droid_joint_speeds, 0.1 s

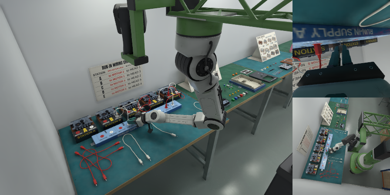R joints 104 31 -131 92 -115 12 136, 763 93 63, 76 47 -44, -53 85 0, 12. Torso joints 536. Base. Camera -74 448 812, 73 -43 -53, -54 -84 -5

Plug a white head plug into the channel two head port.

[-0.03, -0.04, 0.00, -0.10, 0.02, -0.03, -0.04, 1.00, -0.001, 0.000, 0.000, 0.00]
